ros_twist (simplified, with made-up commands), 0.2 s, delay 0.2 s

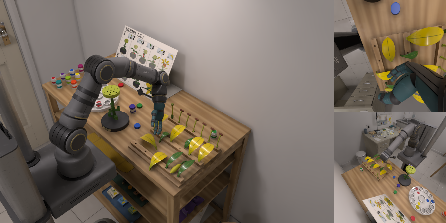R 386 -96 140, -79 -57 -22, 29 -2 -96, 42, tips 13 12 104, 17 67 106, 3 67 105. Base. Camera -242 -806 1022, 54 55 -64, 71 -70 0

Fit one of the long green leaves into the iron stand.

twist: {linear: {x: -0.002, y: -0.002, z: 0.000}, angular: {x: -0.01, y: 0.01, z: -0.01}}
gripper: {position: 0.042}
thumb: {thumb_x: 0.000, thumb_y: 0.000, thumb_z: 0.000}
index: {index_x: 0.000, index_y: 0.000, index_z: 0.000}
middle: {middle_x: 0.000, middle_y: 0.000, middle_z: 0.000}
cmd_vel: {linear: {x: 0.000, y: 0.000}, angular: {z: 0.00}}
